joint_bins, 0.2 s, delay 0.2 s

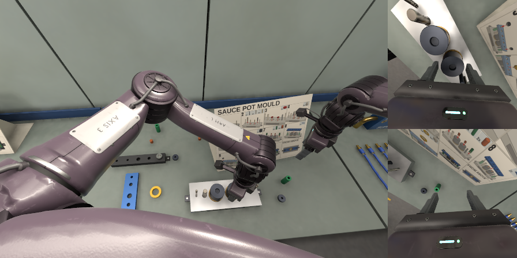R joints 108 50 -129 90 -65 11 65, 510 -332 1032, 0 0 -100, 89 -45 0, 71. L joints 83 -9 -113 88 -68 -6 77, 331 -104 942, -1 0 -100, 94 -34 -1, 68. Torso joints 882. Base. Camera 128 12 1583, 57 13 -81, 21 -98 0

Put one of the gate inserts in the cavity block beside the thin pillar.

128 128 128 128 128 128 128 165 136 157 134 147 126 133 123 159 128 128 128 128
